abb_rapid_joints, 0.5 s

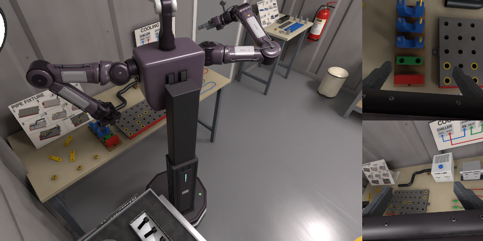R joints 87 124 -60 123 -50 50 -78, 375 -379 567, 62 61 -50, 51 -79 -33, 110. L joints -36 106 -55 143 40 -42 -92, 227 320 164, 47 6 -88, 25 -97 7, 110. Torso joints 934. Base. Camera -818 340 1126, 64 -31 -70, -42 -91 0
T_ROB_R: MoveAbsJ [86.5,124.5,-59.6,122.8,-50.0,50.0,-78.0], vmax, fine, tool0;
T_ROB_R: g_MoveTo 110.0;
T_ROB_L: MoveAbsJ [-35.5,106.4,-54.8,143.4,39.9,-41.5,-91.7], vmax, fine, tool0;
T_ROB_L: g_MoveTo 110.0;
Set_torso [933.6];
Set_base [0.0,0.0,0.0];

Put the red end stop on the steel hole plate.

T_ROB_R: MoveAbsJ [86.5,124.4,-59.4,122.8,-50.1,50.1,-78.0], vmax, fine, tool0;
T_ROB_L: MoveAbsJ [-39.0,108.9,-56.6,143.9,44.8,-43.9,-91.4], vmax, fine, tool0;
Set_torso [932.7];
